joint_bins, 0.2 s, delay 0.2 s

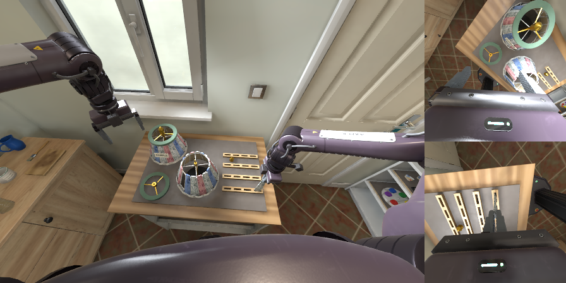R joints 91 63 -122 113 -61 -11 58, 381 -288 175, 0 0 -100, -98 18 0, 4. L joints 124 42 -127 90 -78 25 162, 533 281 400, 0 0 -100, 49 -87 0, 110. Torso joints 933. Base. Camera 133 -9 808, 62 -7 -78, -11 -99 0

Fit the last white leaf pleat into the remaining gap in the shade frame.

136 114 134 147 118 133 170 0 129 127 128 127 127 129 127 255 126 128 128 128
